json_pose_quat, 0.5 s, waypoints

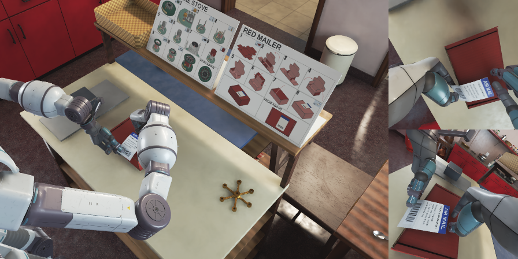R 653 -17 95, 1 1 -100, 11 99 1, 7, tips 21 38 153, 23 78 155, 9 54 93. L 523 -10 85, 21 -86 -47, 11 -45 88, 4, tips 22 -40 153, 24 -76 155, 9 -54 93. Base. Camera 85 -883 1302, 47 45 -76, 69 -73 0
{"right": {"position": [0.653, -0.017, 0.095], "rotation": [0.002, 0.054, 0.999, 0.007], "gripper": 0.007, "thumb": [0.021, 0.038, 0.153], "index": [0.023, 0.078, 0.155], "middle": [0.009, 0.054, 0.093]}, "left": {"position": [0.523, -0.010, 0.085], "rotation": [0.512, 0.850, 0.104, 0.064], "gripper": 0.004, "thumb": [0.022, -0.040, 0.153], "index": [0.024, -0.076, 0.155], "middle": [0.009, -0.054, 0.093]}, "base": [0.000, 0.000, 0.000]}

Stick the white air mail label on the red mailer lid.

{"right": {"position": [0.653, -0.017, 0.115], "rotation": [0.003, 0.050, 0.999, 0.011], "gripper": 0.005, "thumb": [0.021, 0.042, 0.153]}, "left": {"position": [0.526, -0.007, 0.095], "rotation": [0.506, 0.854, 0.114, 0.034], "gripper": 0.005, "thumb": [0.022, -0.041, 0.153], "index": [0.023, -0.075, 0.155], "middle": [0.009, -0.054, 0.092]}}
